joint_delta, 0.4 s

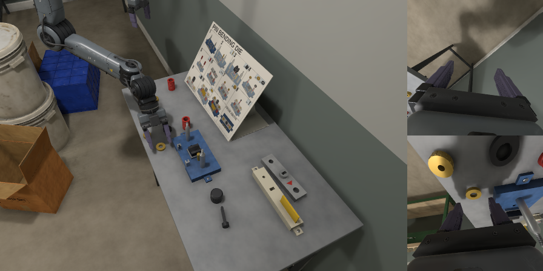R joints -17 -2 18 92 29 -50 21, 318 -483 40, 22 -45 -86, 90 43 0, 60. L joints -50 9 -7 134 -4 -84 -13, 150 220 153, 0 0 -100, 48 88 0, 94. Torso joints 668. Base. Camera 496 -1112 818, -2 65 -76, 100 2 -1

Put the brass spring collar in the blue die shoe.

R512497511462476523516483 B500500500
